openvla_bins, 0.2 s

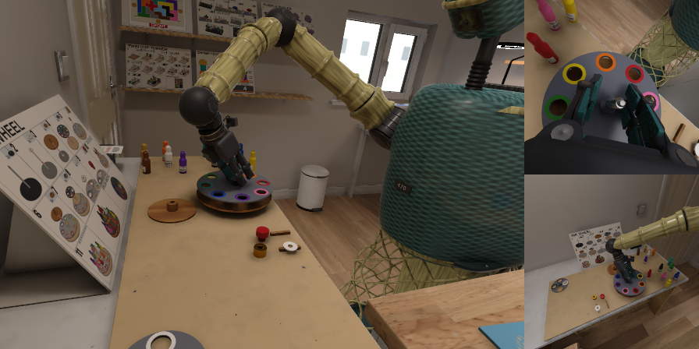R -65 -3 813, 32 64 70, 70 33 -63, 42. Camera 1282, 9 -92 -38

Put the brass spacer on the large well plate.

127 125 124 128 128 128 95
